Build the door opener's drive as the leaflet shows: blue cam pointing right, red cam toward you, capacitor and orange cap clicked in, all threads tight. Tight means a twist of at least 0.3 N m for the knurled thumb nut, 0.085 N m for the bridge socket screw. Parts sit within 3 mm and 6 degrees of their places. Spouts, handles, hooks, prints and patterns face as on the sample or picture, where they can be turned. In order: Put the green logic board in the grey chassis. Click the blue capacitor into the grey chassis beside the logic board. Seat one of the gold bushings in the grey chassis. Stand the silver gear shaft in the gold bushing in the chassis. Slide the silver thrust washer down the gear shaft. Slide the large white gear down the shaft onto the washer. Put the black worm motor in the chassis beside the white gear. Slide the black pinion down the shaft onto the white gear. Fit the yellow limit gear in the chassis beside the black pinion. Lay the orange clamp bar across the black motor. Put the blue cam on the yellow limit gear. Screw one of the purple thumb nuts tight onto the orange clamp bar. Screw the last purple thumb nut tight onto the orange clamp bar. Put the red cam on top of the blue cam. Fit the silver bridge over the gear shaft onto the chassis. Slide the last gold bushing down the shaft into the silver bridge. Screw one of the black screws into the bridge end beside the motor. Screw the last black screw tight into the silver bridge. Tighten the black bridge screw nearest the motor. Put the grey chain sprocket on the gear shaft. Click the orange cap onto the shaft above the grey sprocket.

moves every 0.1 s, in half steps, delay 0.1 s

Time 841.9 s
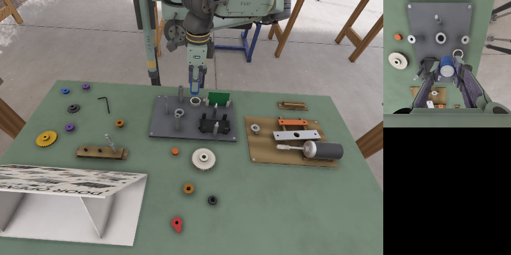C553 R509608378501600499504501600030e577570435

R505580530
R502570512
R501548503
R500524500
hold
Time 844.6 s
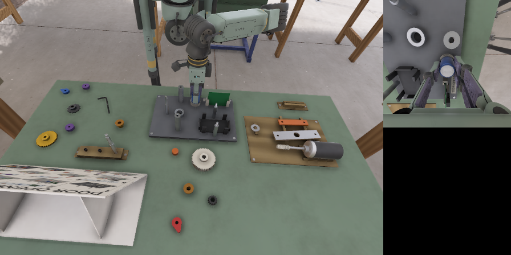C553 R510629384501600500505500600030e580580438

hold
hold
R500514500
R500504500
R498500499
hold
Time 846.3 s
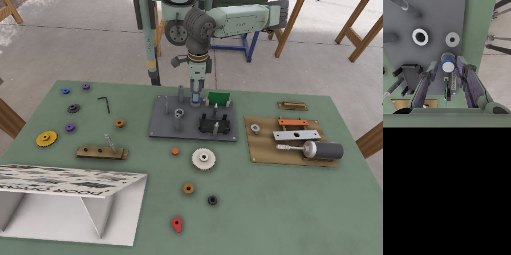C553 R509623383501600500505500600041e580577438

R496450403
R494484381
R495506368
R494514366497500501500
R493516368
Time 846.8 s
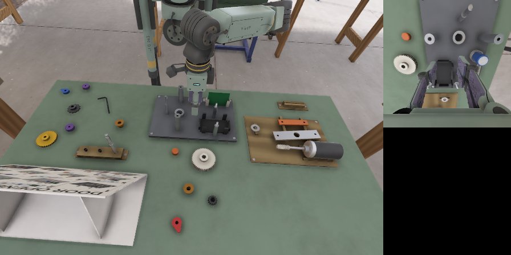C553 R508616352500600501504499600047e571571414

R492518365
R493518363
R495518364
R496518367
R495520368
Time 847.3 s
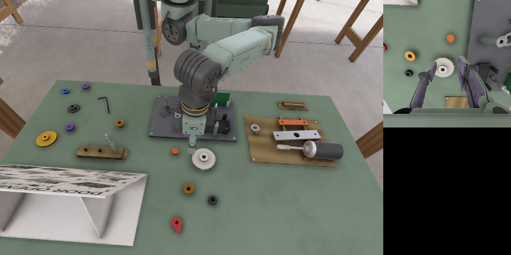C553 R505619318500600501504499600047e557573390

R494528381498500499500
R495536396
R497542432
R500540468
R502528490
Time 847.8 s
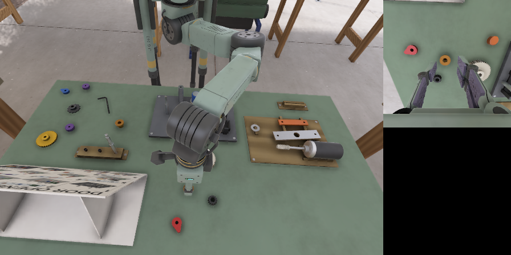C553 R504628297500600501504499600046e543578377

hold
hold
hold
R499512502
R499524502
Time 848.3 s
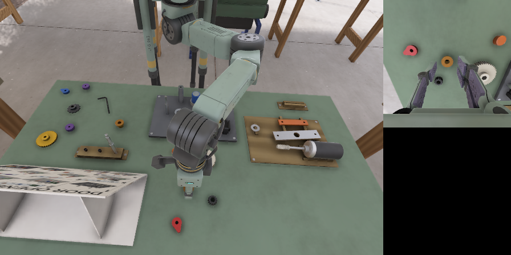C553 R504629296500600500504500600046e544579377

R500528500
R500522500
R500512500
hold
hold
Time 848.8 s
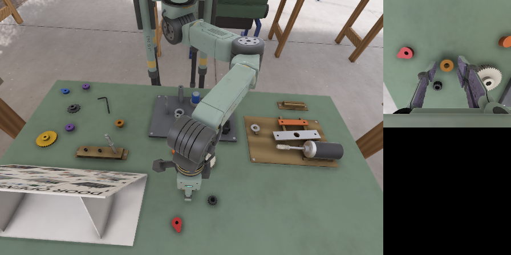C553 R504634297500600500504500600047e545581377

R500500500498498499472
hold
R500500500500500500500
hold
hold
hold
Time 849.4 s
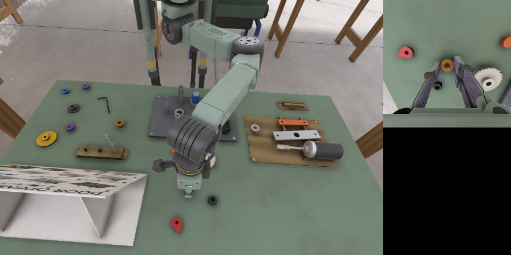C553 R504634297500600500504500600028e545581377

hold
hold
hold
hold
R500482504
R498462514
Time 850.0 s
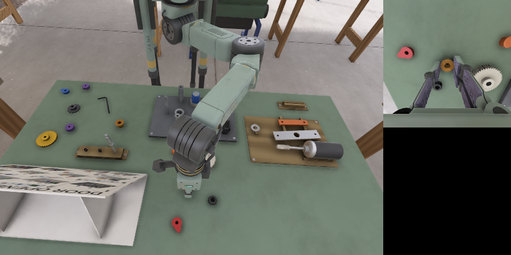C553 R504634297500600500504500600028e545581377

R494446541
R490442572
R488446594
R485450606
R484452612
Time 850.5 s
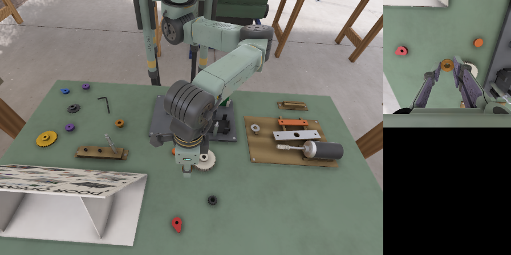C553 R502621312500600499504501600028e554573388

R484452614
R484452614
R483456612
R484454614
R484456614
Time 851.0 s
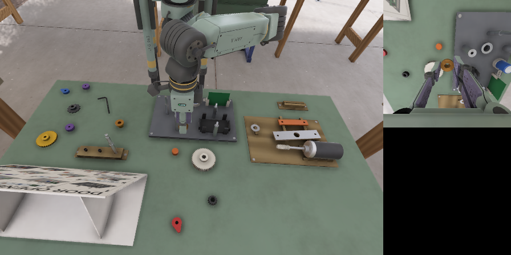C553 R498609341500600499504501600028e564565403

R484472614
R484496608
R489534580
R492568551
R495586524
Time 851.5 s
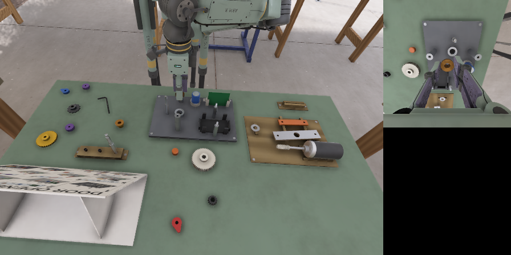C553 R495609366501600499504501600028e570566415

R497584507
R499568502
R500546500
R500522500
R500508500
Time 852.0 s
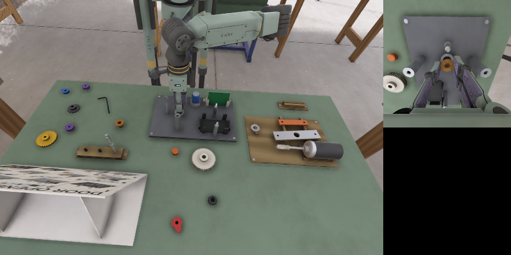C553 R495626368500600500504500600028e572573414

hold
hold
hold
R500500500499500502500
hold
R500504500
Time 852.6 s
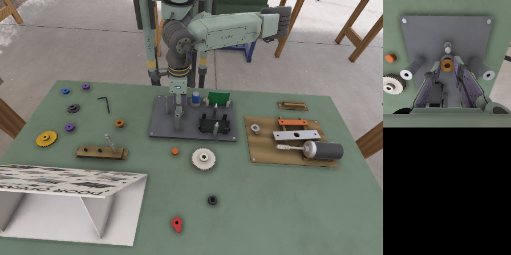C553 R495627368499600500504500600028e572573414

R500508500
R500512500
R500512500
R500512500
R500512500
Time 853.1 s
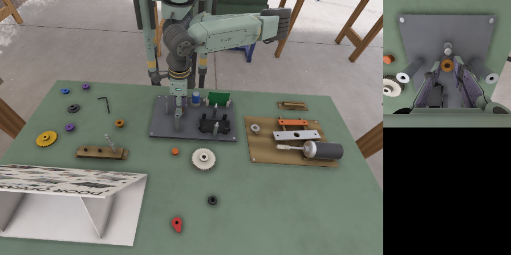C553 R495629368499600500504500600028e573575414

R500512500
R500512500
R500514500
R500514500
R500516500
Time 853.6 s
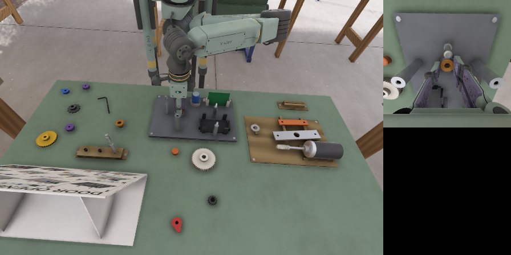C553 R495631368499600500504500600028e573576414

R500520500
hold
R500522500
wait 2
R500510500
R500502500
R500500500
hold
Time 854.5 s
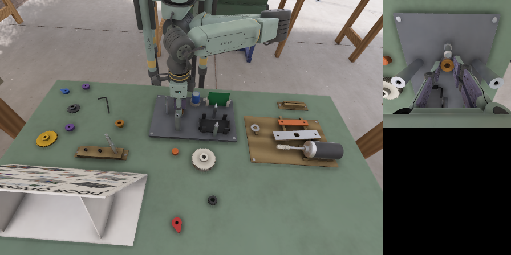C553 R495631368499600500504500600028e573576414

hold
R500500500500500500511
hold
hold
hold
hold
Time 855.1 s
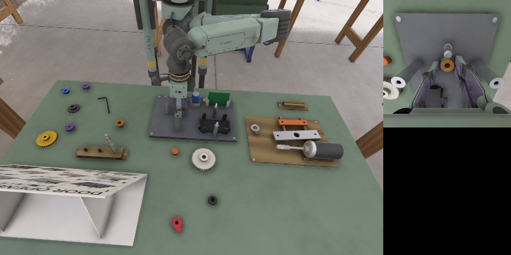C553 R495631368499600500504500600039e573575414

hold
R500480500
R500456500
R500430500
R495412496
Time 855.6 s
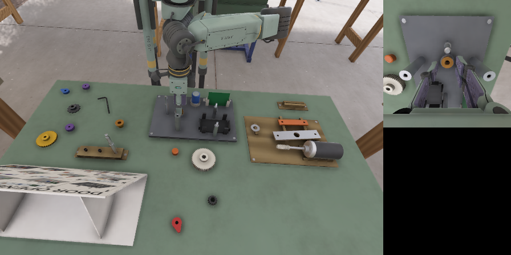C553 R495625368499600499504501600039e572574415

R483404482
R465406469500500500491
R441424448
R424450432
R413474421
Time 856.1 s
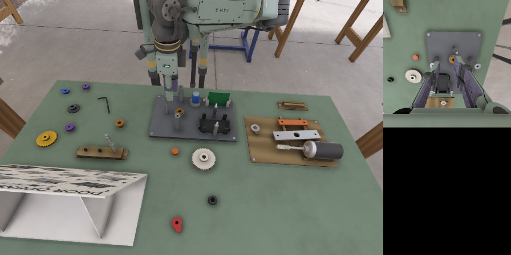C553 R484602358499600500504500600030e561559403

R408484417
R408490417500502500500e413508400
R408492417e407516404
R408496417
R410496420498500499500
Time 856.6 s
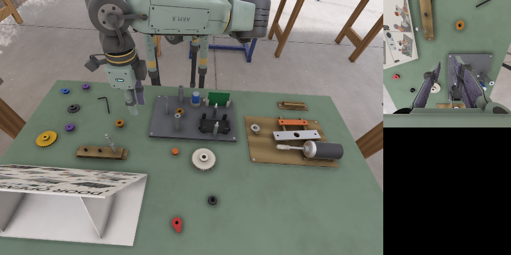C553 R460599338499600501505499600030e537558380

R415504427
R429516436
R456528458
R480534481
R496526494
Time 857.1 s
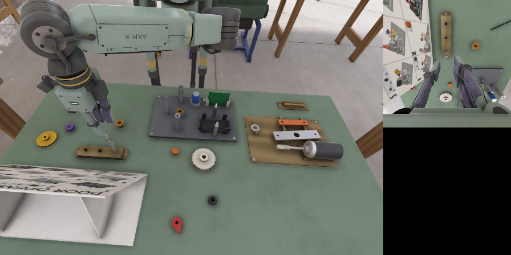C553 R445603325500600501505499600030e521560371

hold
hold
hold
R498520499498502499500
R497542501498504499500
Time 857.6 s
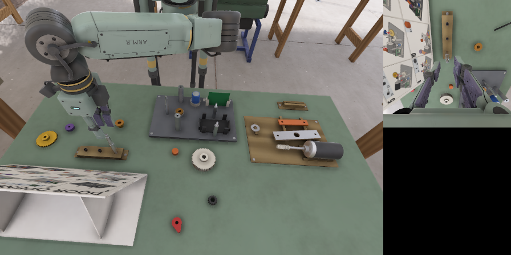C553 R445605325500600500505500600030e521561371

R500560500500504500500
R500564500
R500566500
R500564500
R500550500
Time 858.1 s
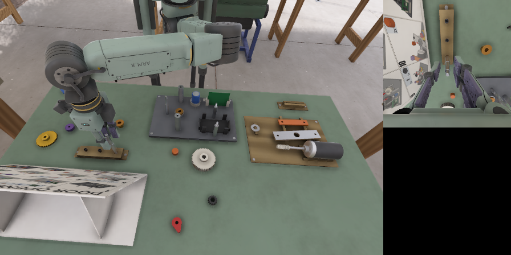C553 R445622325500600500507500600030e524569369

R500534500
R500516500
hold
hold
R500500500500500500470
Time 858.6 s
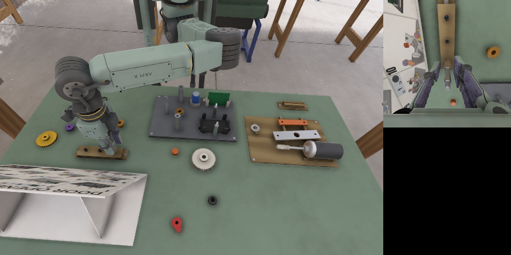C553 R445626325500600500507500600030e524571368

hold
hold
hold
hold
hold
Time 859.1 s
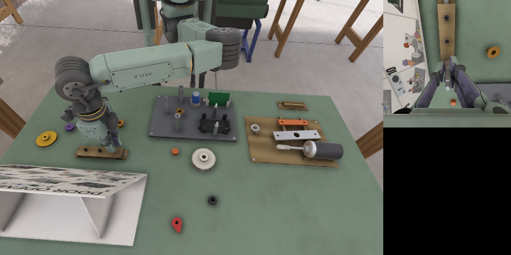C553 R445626325500600500507500600011e524571368

hold
hold
hold
hold
R502480501
R505460504
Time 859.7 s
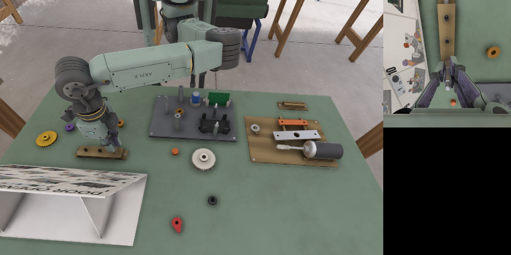C553 R445625325500600500507500600011e524570368

R525444523
R551444545
R575450565
R587458579
R592466583503498499500
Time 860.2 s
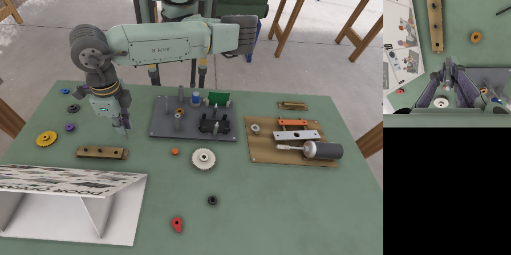C553 R459612337499600499507501600011e539564379

R593468583
R595468584503498499500
R595470586
R593482583503498499500
R590498582
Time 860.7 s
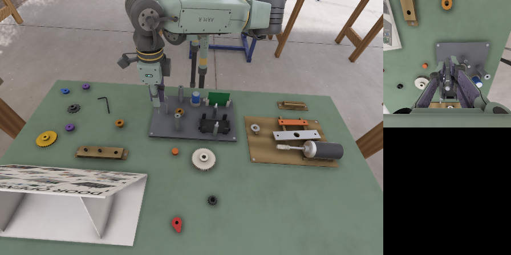C553 R483605358500600499505501600011e561563401

R571530564
R547558543
R524564521
R508548507
R501526503
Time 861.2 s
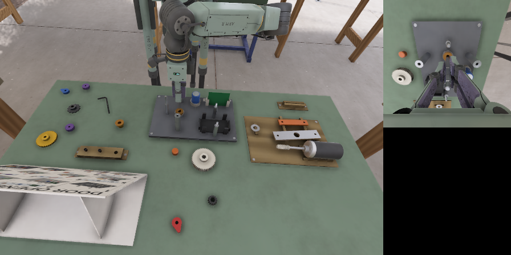C553 R494616368500600500505500600011e571572413

hold
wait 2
R500500500500498500500
hold
R500504500500498500500
R500506500
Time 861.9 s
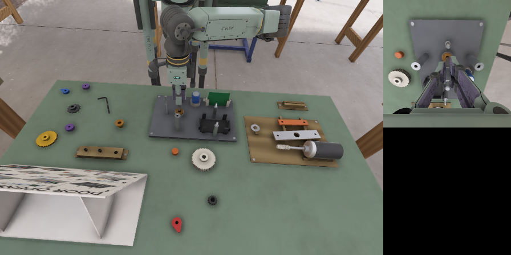C553 R494618368500600500504500600011e571572413

R500510500
R500510500
R500510500
R500510500
R500510500
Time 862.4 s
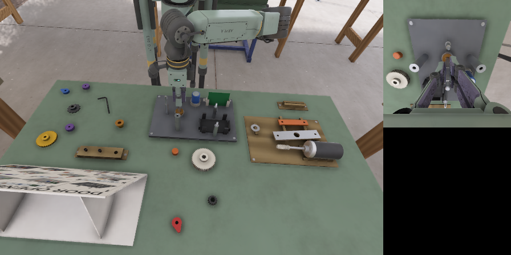C553 R494620368500600500504500600011e572573413

R500510500
R500510500
R500510500
R500510500
R500510500
